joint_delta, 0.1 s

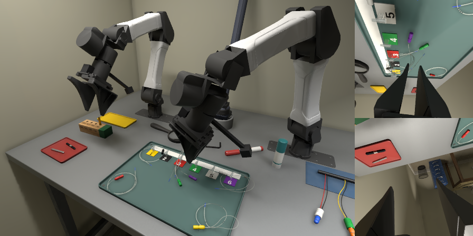R joints -2 -21 122 37 90 2, 367 -309 149, 67 -2 -74, 6 100 3, 75. L joints 38 15 97 49 71 -54, 359 36 81, 5 -46 -89, 99 -8 9, 18. Camera 751 217 422, -77 -44 -46, -49 87 -1

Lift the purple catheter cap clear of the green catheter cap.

L497546496501477470500
